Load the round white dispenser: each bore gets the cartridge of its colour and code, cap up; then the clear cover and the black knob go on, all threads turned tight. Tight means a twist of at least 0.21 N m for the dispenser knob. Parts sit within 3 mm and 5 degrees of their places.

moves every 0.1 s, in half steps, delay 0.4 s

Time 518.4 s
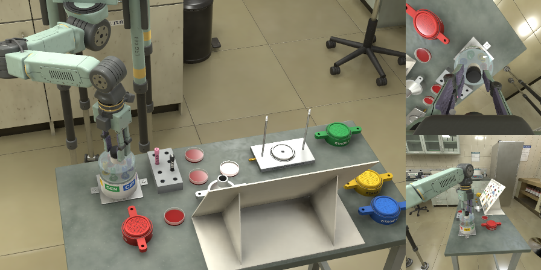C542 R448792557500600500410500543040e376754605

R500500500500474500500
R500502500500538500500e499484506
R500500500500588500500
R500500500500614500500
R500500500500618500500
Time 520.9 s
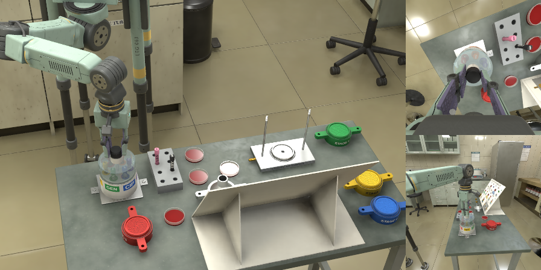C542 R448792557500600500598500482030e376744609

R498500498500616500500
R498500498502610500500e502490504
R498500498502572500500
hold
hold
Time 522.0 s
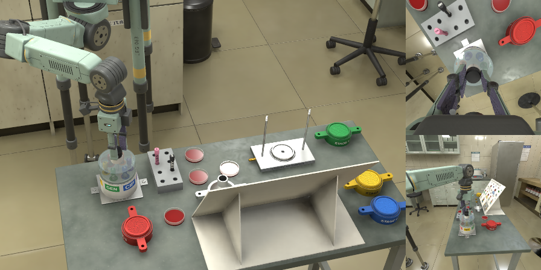C542 R449792557500600500481500402030e376743610

R500500500500418500500
R500500500500398500500
R500502500500394500500
R500500502498390500500
R500500502498388500500
R500500500500392500500e499530488
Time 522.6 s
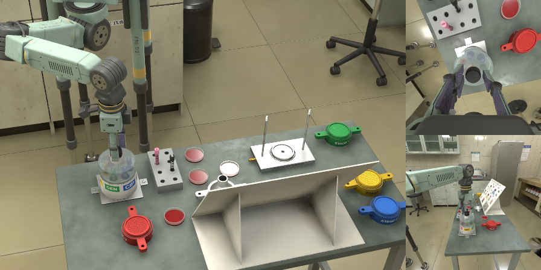C542 R448792557500600500508500400041e376745609

R500502500500392500500
R500502500500392500500
R500500502500390500500e502498500
R500500500500392500500
R498498500498392500500
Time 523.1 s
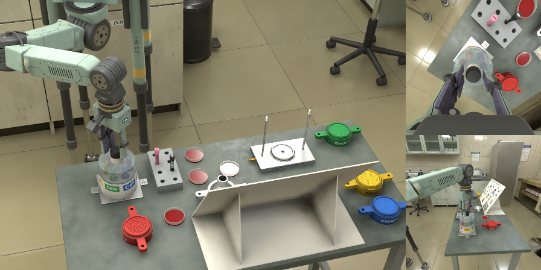C542 R448792557500600500587500450041e375752606

R500500500498390500500e498502500
R500500500500390500500e500492504
R500500500500390500500
R500500498500392500500e500500500
R500500498500392500500e500492502
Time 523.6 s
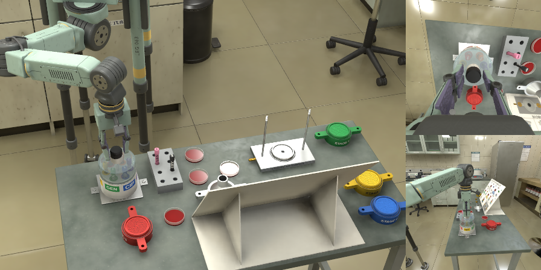C542 R448792557500600500591500542041e376755605

R498500500500390500500
R498502500500390500500e500506498
R500502498500392498500e500496502
R502498500500390500500
R500498500500392500500
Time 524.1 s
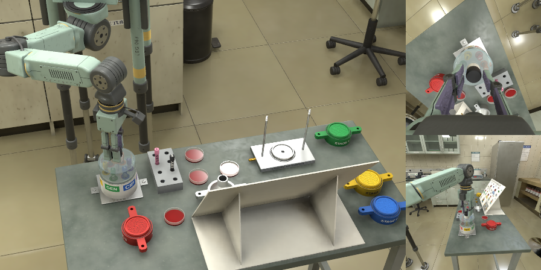C542 R448792557500600500517500598041e376753605

R500500500500390500500e500496502
R500502498500390500500
R500498500498390500500
R502500500500396498487e500506498
R500502500500430500500
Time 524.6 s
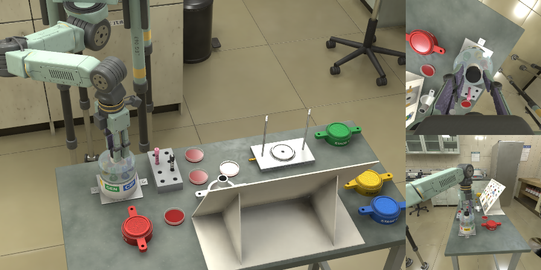C542 R448792557500600500429500570041e376755605

R500498500500476500500
R500500500500538500500
R500500500500588500500
R500500500500614500500
R500500500500620500496e498466514
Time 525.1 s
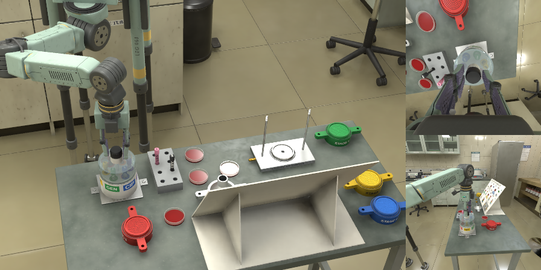C542 R448792557500600500400500491035e376755605

R500500500500616500500
R500500500500620500500
R500500500502618500500
R500500500502616500500e504490502
R500500500502616500500
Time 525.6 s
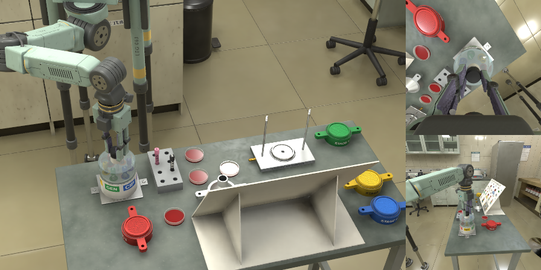C542 R448792557500600500417500556030e375750607

R500500500502616500500e502502498
R502500500500620502500e500504498
R502500498502618502500
R502500498500616500500e502502498
R500500498500620500500
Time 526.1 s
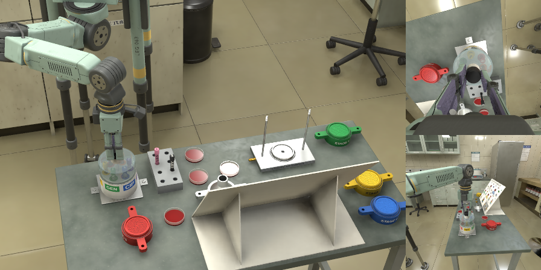C542 R448792557500600500507500600030e376744609

R500500498500618500500e498508498
R500500498500618500500e498500500
R500500498500618500500e498504498
R500500498500618500500e500500500
R500500498500616500500e502498500
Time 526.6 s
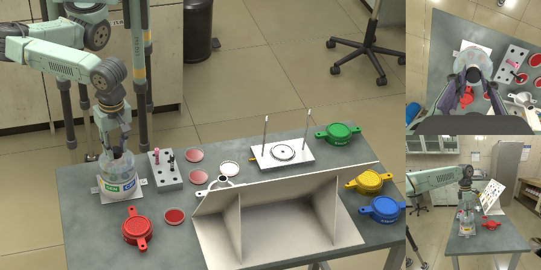C542 R448792557500600500590500543030e376744609

R500500498500618500500e502502498
R500500498500618500500
R500500498500618500500e502504496
R500500498502620502500e502502496
R500500498502610500500
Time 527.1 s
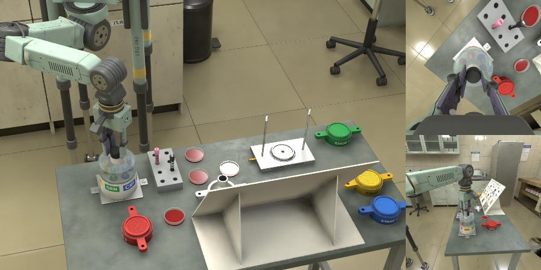C542 R448792557500600500583500444030e376744609

R500500498500570500500
R500500498500528500500
hold
hold
R500500498500502500510
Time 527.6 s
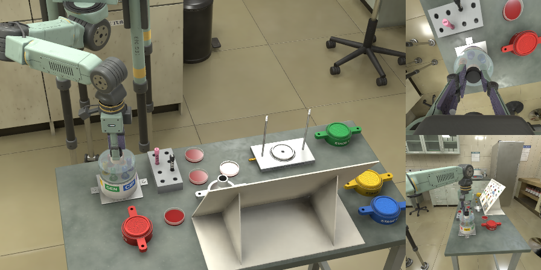C542 R449792557500600500494500400030e376744609

R500500500500496500500
R500500500500458500500
R500500502500416500500
R500500500500392500500
R500500500500386500500
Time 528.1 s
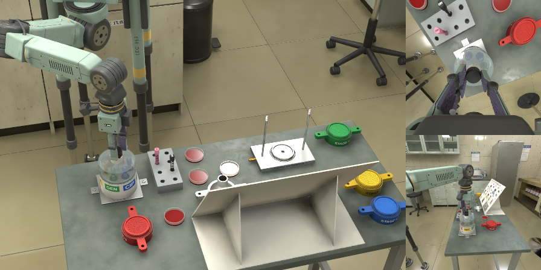C542 R449792557500600500481500402031e376743610

R500500500500386500500
R500502502500388500500e497534488
R498500502498386500500
R500500500500386500500
R500500500500388500500
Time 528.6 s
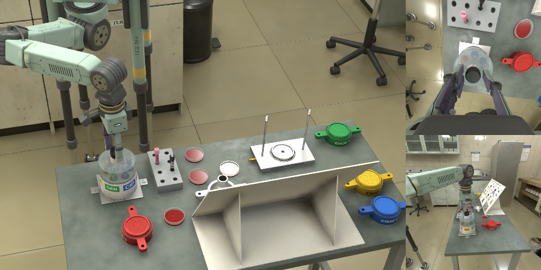C542 R449792557500600500548500412040e376747608

R500500500500386500500e500500500
R498502500498388500500
R498500500498388500500
R500500500500386500500e500498502
R500500500500388500500
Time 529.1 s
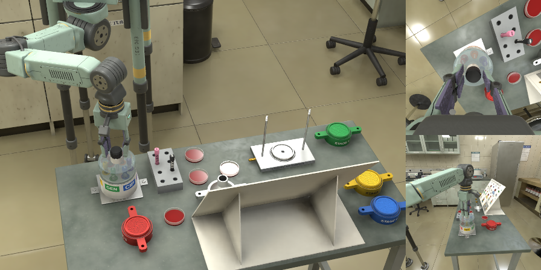C542 R448792557500600500600500492040e376754605

R500498500500388500500e500502500
R500500500500388500500e500494502
R500500498500388500500e502490502
R500500500500386500500
R500502500500388500500e500504498
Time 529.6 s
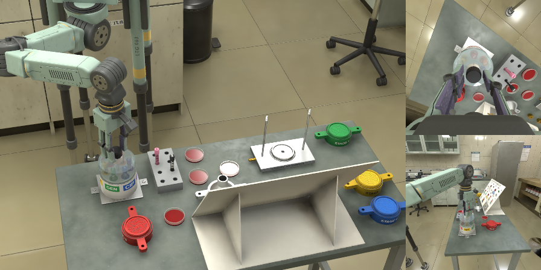C542 R448792557500600500561500580040e375754605

R500502498500386500500e500496502
R500498498500386500500
R500498500500386500500e500500500
R500500500500388498500e500492502
R500500500500396500484
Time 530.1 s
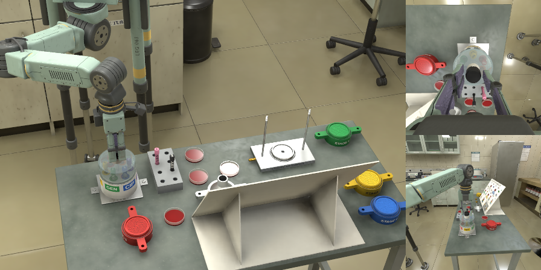C542 R448793557500600500466500594040e376755605

R500500500500430500500
R500502500500478500500
R500500500500536500500
R500500500500584500500
R500500500500608500500
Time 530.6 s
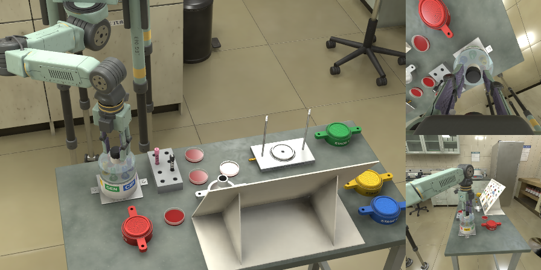C542 R448792557500600500403500523040e376754605

R500500500500612500492
R500500500500612500500
R500500500500612500500
R500500500500612500500
R500500500502614500500
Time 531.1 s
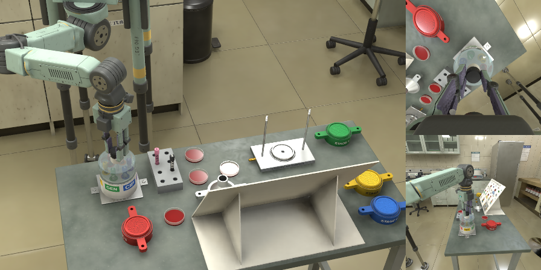C542 R448792557500600500417500556030e376752606

R500500500502614500500e502492502
R500500500502610500500
R500500500502612500500e503508494
R502500500502612500500
R502500500502614500500e503508494
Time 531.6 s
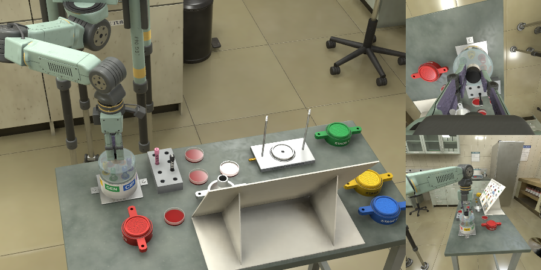C542 R448793557500600500503500600030e375745609

R502500498502614500500e502506496
R500500498502612500500
R500500498500612500500e500502500
R500500498500612500500
R500500498500610500500e500504498
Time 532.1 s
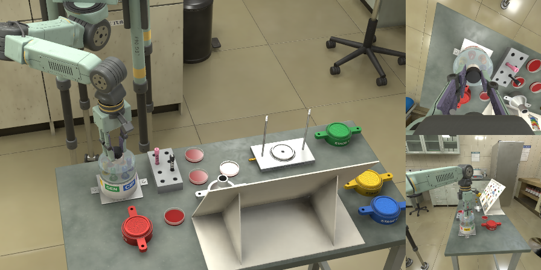C542 R448793557500600500585500552030e376745609

R500500498500596500500e498508496
R500500498500578500500
R500500498500560500500
R500500498500546500500
R500500498500534500500
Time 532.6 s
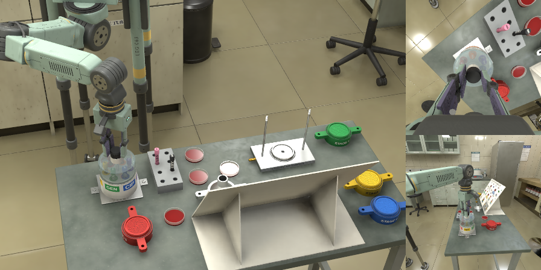C542 R448793557500600500591500457030e376745609

R500500498500524500500
R500500498500516500500e500506498
R500500498500514500500
Re498510496
hold
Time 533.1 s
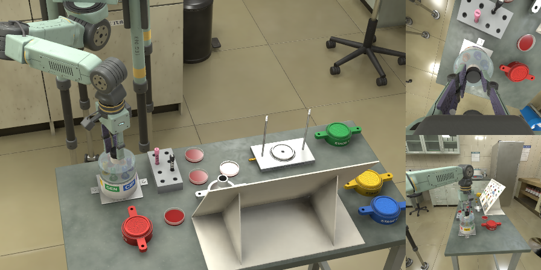C542 R448793557500600500558500418030e376744610

hold
hold
R500500500500502500490
hold
R500500500500506500500
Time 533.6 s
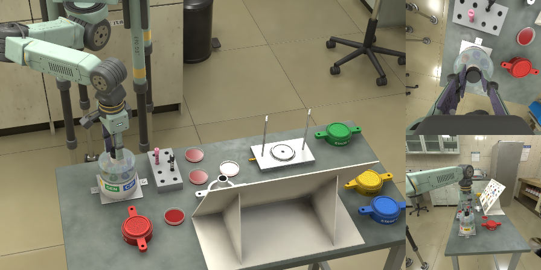C542 R448793557500600500550500413030e376745609

R500500498500510500500
R500500498500512500500
R500500498500512500500
hold
hold
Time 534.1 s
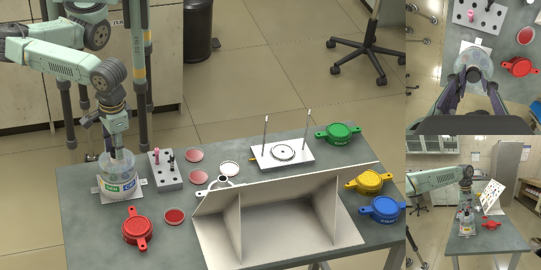C542 R448793557500600500548500413030e376745609

R500500500500504500516
hold
hold
hold
hold
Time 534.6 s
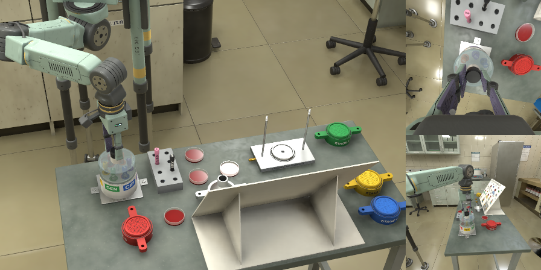C542 R448793557500600501544500410030e376744609

hold
R500496500500500500524
R500474500
R500450502
R496430518
R491424539e491470521
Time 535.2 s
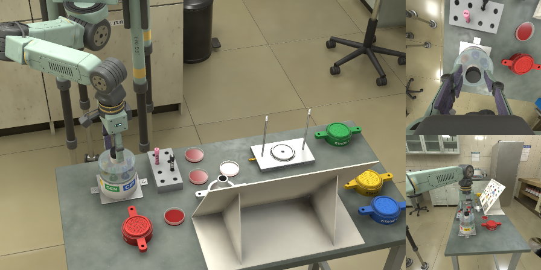C542 R448793557500600501543500410046e376744609

R486434567e473490521
R482452583e461500526
R481474572e463498526
R487484557
R495496530
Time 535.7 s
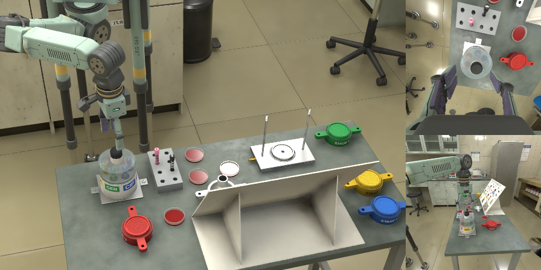C542 R448780561500600500543500410070e376739612

hold
hold
R500500500
hold
hold
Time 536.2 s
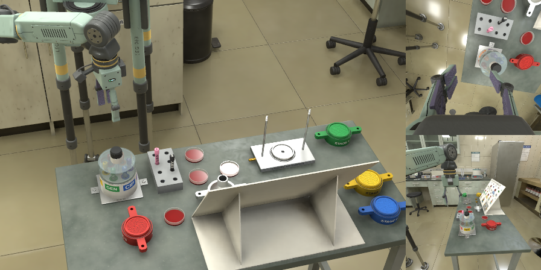C542 R444772576500600500543500410070e368738618

hold
hold
hold
hold
hold
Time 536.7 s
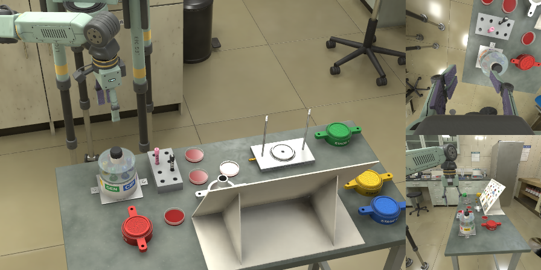C542 R444773577500600500543500410070e368738618

hold
hold
hold
hold
hold
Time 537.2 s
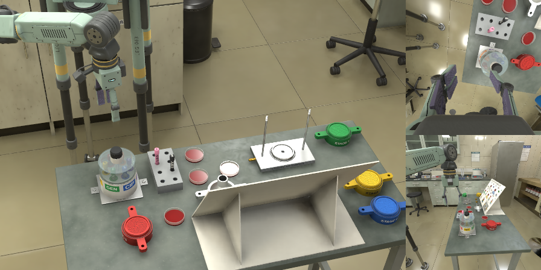C542 R444773577500600501543500410070e368738618

done
